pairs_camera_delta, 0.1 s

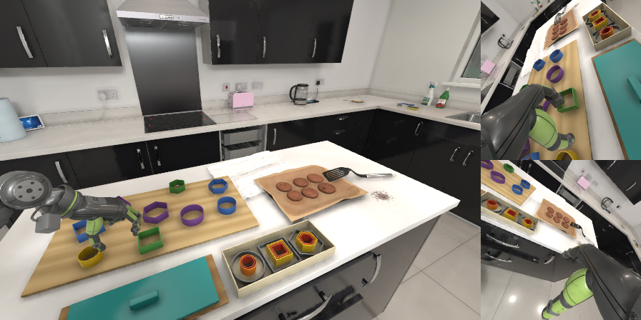R 418 145 248, 0 89 46, -16 -45 88, 96, tips 15 -12 123, 21 106 124, 4 106 125, -13 107 122, -28 104 102. L -308 197 511, 0 89 46, -71 33 -62, 60, tips 15 -9 124, 24 -84 125, 7 -85 126, -10 -40 66, -21 -39 60. Base. Camera 1440, 0 -89 -46

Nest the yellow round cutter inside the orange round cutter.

R: position x=+0 y=+0 z=+0 thumb thumb_x=+0 thumb_y=+0 thumb_z=+0 | L: position x=-52 y=+5 z=-3 rotation rx=-0.3 ry=+3.6 rz=+2.4 grip=+1 thumb thumb_x=+0 thumb_y=+0 thumb_z=+0 index index_x=+0 index_y=+0 index_z=+0 middle middle_x=+0 middle_y=+0 middle_z=+0 ring ring_x=+0 ring_y=+0 ring_z=+0 little little_x=+0 little_y=+0 little_z=-1 | base forward=+0 left=+0 turn_left=+0.0
